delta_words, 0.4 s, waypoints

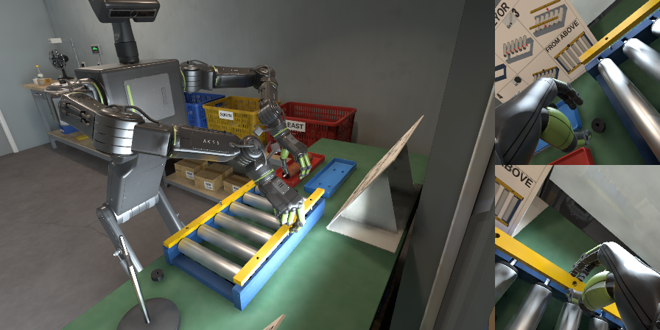R 79 466 606, 1 100 1, 80 0 -60, 17, tips 15 29 124, 23 60 125, 6 60 125, -10 43 56, -22 42 51. L 135 465 894, 1 100 0, -80 1 59, 43, tips 15 -18 124, 24 -76 125, 7 -77 126, -10 -40 66, -21 -39 60. Base. Camera 562, -3 43 90, 100 6 0

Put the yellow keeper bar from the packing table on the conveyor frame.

R down 7 close 15t501521493i498489496m500490496r500500500l500500500 L right 0 close 1t500500500i500500500m500501500r500500499l500500500 B500500500
